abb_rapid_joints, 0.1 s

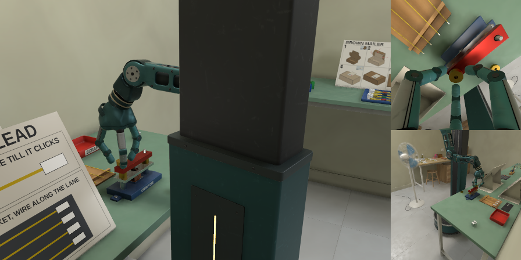R joints -108 11 83 7 -57 168, -64 401 105, 2 -3 -100, 48 -88 3, 42, tips 0 -29 152, 25 15 152, -25 15 152. Torso joints 828. Base. Camera -626 -338 514, 72 61 -34, 65 -76 1
MoveAbsJ [-108.2,11.1,83.1,7.4,-56.8,167.9], vmax, fine, tool0;
g_MoveTo 41.6;
Set_thumb [0.0,-28.9,152.5];
Set_index [25.4,14.6,152.2];
Set_middle [-25.2,14.5,152.0];
Set_torso [827.7];
Set_base [0.0,0.0,0.0];

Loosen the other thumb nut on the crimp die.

MoveAbsJ [-108.3,11.0,83.1,7.5,-56.8,167.5], vmax, fine, tool0;
g_MoveTo 40.2;
Set_thumb [0.0,-26.9,152.5];
Set_index [24.4,13.7,152.2];
Set_middle [-24.2,14.6,152.0];
